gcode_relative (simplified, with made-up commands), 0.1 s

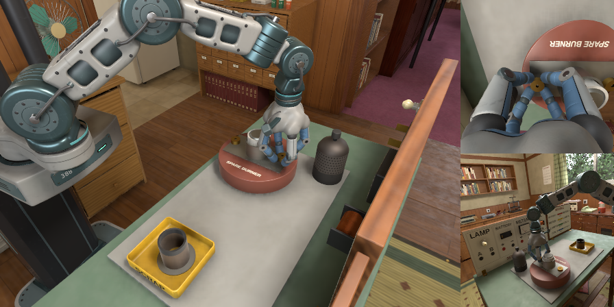R 599 300 88, 1 0 -100, -61 79 -1, 24, tips 0 -21 157, 22 0 157, 0 22 158, -21 0 157. Camera 767 -296 584, -37 69 -63, 89 46 -3

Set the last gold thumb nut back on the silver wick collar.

G91 G1 X0.0 Y0.2 Z3.0 A0.0 B0.0 C0.0 S33.2
M100 (thumb) 0.0 -3.9 0.2
M100 (index) 3.9 0.0 0.2
M100 (middle) 0.0 3.6 0.3
M100 (ring) -4.1 0.0 0.3
